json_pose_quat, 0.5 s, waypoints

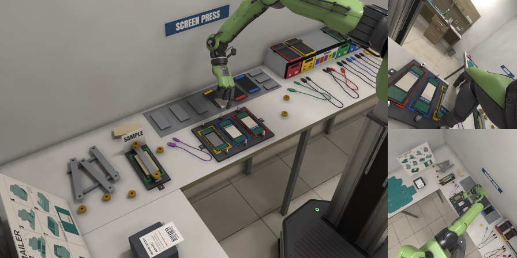R 301 -533 144, 24 4 -97, 24 97 10, 49, tips 15 3 125, 16 90 125, 6 44 67, -10 42 59. Base. Camera 1096 322 1128, -43 -57 -70, -79 61 -1
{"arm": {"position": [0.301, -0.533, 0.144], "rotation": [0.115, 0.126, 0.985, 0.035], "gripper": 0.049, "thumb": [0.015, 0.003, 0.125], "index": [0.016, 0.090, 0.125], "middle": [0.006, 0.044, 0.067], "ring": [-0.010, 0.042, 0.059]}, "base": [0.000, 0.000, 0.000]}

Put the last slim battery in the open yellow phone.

{"arm": {"position": [0.304, -0.533, 0.144], "rotation": [0.115, 0.129, 0.984, 0.036], "gripper": 0.035, "thumb": [0.015, 0.009, 0.124], "index": [0.016, 0.084, 0.126], "ring": [-0.010, 0.041, 0.059]}, "base": [0.001, 0.000, 0.150]}
